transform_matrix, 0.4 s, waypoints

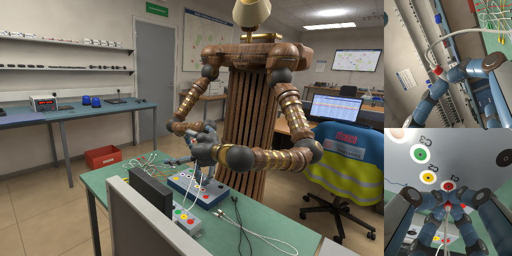R 519 116 90, 18 12 -98, 25 96 16, 6, tips 0 -13 178, 13 0 179, 0 12 178, -12 0 178. L 669 144 349, -22 -95 -20, -40 28 -88, 5, tips 0 12 162, 115 0 177, -1 -13 163, -116 0 177. Base. Camera 1219 665 661, -70 -65 -30, -69 72 5
right matrix: -0.952 0.247 0.182 0.519 0.271 0.955 0.120 0.116 -0.144 0.164 -0.976 0.090; gripper: 0.006; thumb: 0.000 -0.013 0.178; index: 0.013 0.000 0.179; middle: 0.000 0.012 0.178; ring: -0.012 0.000 0.178
left matrix: -0.891 -0.397 -0.223 0.669 0.116 0.276 -0.954 0.144 0.440 -0.875 -0.200 0.349; gripper: 0.005; thumb: 0.000 0.012 0.162; index: 0.115 0.000 0.177; middle: -0.001 -0.013 0.163; ring: -0.116 0.000 0.177
base: 0.000 0.000 0.000

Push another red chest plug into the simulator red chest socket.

right matrix: -0.952 0.247 0.182 0.518 0.271 0.955 0.121 0.116 -0.144 0.164 -0.976 0.091; gripper: 0.000; thumb: 0.000 0.010 0.162; index: -0.021 -0.002 0.153; middle: 0.000 -0.019 0.155; ring: 0.020 0.001 0.154
left matrix: -0.891 -0.396 -0.220 0.669 0.110 0.281 -0.954 0.135 0.439 -0.874 -0.206 0.335; gripper: 0.000; thumb: 0.000 -0.001 0.151; index: 0.114 0.000 0.177; middle: -0.001 0.007 0.145; ring: -0.115 0.000 0.177
